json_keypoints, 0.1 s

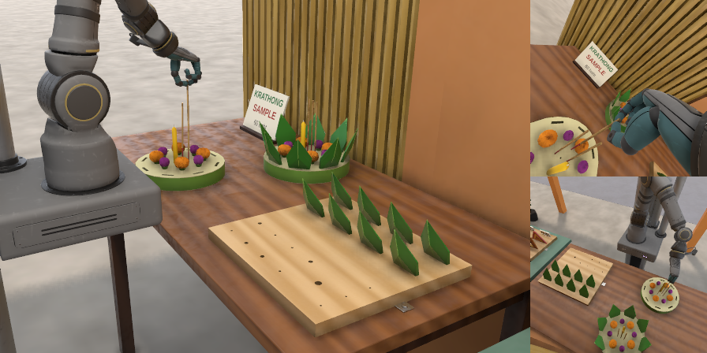R 398 281 205, 9 4 -99, 99 8 10, 0, tips 15 32 90, 16 45 92, 6 37 57. Base. Camera -148 -1013 507, 48 80 -36, 86 -51 0
{"arm": {"points": [386.3, 276.3, 323.9, 387.7, 280.7, 203.6, 407.6, 282.2, 205.6], "thumb": [14.7, 32.2, 90.1], "index": [15.6, 45.4, 91.7], "middle": [5.6, 36.6, 57.3]}, "base": [0.0, 0.0, 0.000]}

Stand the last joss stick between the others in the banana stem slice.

{"arm": {"points": [385.6, 276.1, 309.7, 387.5, 280.6, 189.4, 407.3, 282.2, 191.4], "thumb": [14.8, 34.2, 89.3], "index": [16.0, 42.8, 90.5], "middle": [5.6, 36.6, 57.2]}, "base": [-0.1, 0.1, 0.000]}
